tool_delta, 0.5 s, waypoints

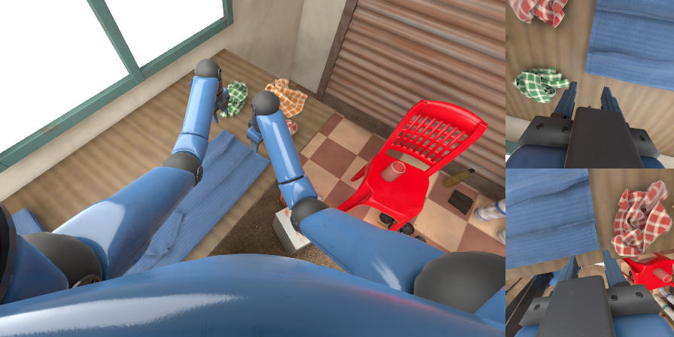R 25 671 468, -4 99 13, 64 -7 77, 49. L -130 671 601, 2 99 14, -64 12 -76, 47. Base. Camera 1633, 0 88 47, 100 0 0

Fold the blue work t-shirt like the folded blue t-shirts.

R487496604502497500500 L506510604496502500500 B500500500
